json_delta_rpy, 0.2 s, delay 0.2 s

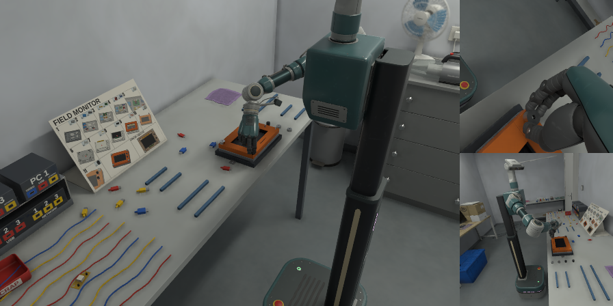R 359 -62 870, 1 0 -100, -39 92 0, 12, tips 15 33 124, 24 60 125, 6 61 125, -10 41 57, -22 41 51. Base. Camera -233 1048 1715, 44 -70 -57, -85 -52 -2

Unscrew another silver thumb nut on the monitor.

{"arm": {"position": {"x": -0.2, "y": 0.8, "z": 0.2}, "rotation": {"roll": -0.1, "pitch": 0.1, "yaw": 23.6}, "grip": 0.00}}
